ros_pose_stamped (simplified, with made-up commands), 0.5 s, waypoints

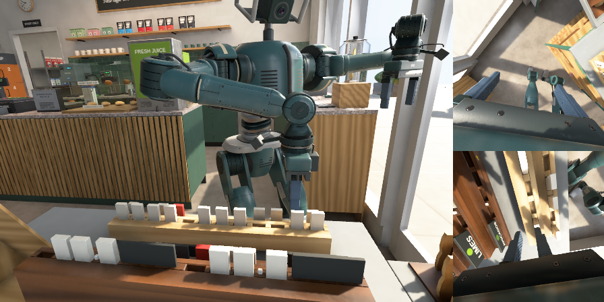R 453 -214 134, 0 0 -100, -83 56 0, 26. L 373 238 307, 0 0 -100, 0 -100 0, 110. Base. Camera 839 -545 414, -87 38 -30, 42 91 -5
right_pose: {position: {x: 0.4527, y: -0.2142, z: 0.1344}, orientation: {x: -0.470, y: 0.883, z: -0.002, w: 0.000}}
right_gripper: {position: 0.0257}
left_pose: {position: {x: 0.3734, y: 0.2385, z: 0.3067}, orientation: {x: 1.000, y: 0.000, z: 0.000, w: 0.000}}
left_gripper: {position: 0.1100}
base: {forward: 0.0000, left: 0.0000, turn_left: 0.000}

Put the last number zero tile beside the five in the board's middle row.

right_pose: {position: {x: 0.4435, y: -0.1944, z: 0.1178}, orientation: {x: -0.470, y: 0.883, z: 0.002, w: 0.002}}
left_pose: {position: {x: 0.3738, y: 0.2382, z: 0.3067}, orientation: {x: 1.000, y: 0.000, z: 0.000, w: 0.000}}
base: {forward: -0.0006, left: 0.0001, turn_left: 0.000}
